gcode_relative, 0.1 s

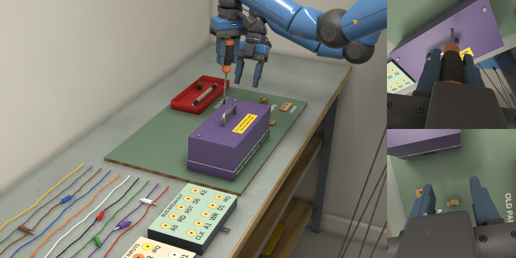R 454 -329 146, 21 37 -90, 87 -50 0, 50. L 543 -179 279, 1 1 -100, -94 -33 -1, 30. Base. Camera 788 1435 873, -9 -89 -45, -100 8 2

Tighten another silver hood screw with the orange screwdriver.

T2 G91 G1 X5.8 Y10.2 Z-0.2 A-0.3 B-0.1 C11.7 S0.0
